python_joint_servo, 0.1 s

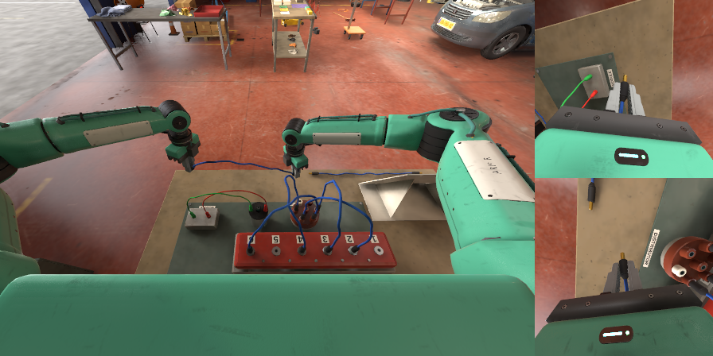R joints 86 25 -107 90 85 -80 -47, 597 -119 125, -4 -14 -99, -92 -38 9, 14. L joints 89 50 -101 102 87 -86 -59, 569 291 199, -7 11 -99, 93 -35 -11, 14. Torso joints 776. Base. Head 0 53. Camera 131 1 709, 60 0 -80, 0 -100 0
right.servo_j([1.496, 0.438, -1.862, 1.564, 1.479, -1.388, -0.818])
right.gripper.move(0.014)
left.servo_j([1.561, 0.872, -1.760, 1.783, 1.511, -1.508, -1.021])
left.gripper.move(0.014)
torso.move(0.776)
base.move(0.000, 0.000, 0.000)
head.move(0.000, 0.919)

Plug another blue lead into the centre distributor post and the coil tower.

right.servo_j([1.490, 0.529, -1.820, 1.633, 1.561, -1.339, -0.942])
right.gripper.move(0.000)
left.servo_j([1.577, 0.833, -1.706, 1.765, 1.656, -1.509, -1.154])
left.gripper.move(0.000)
torso.move(0.779)
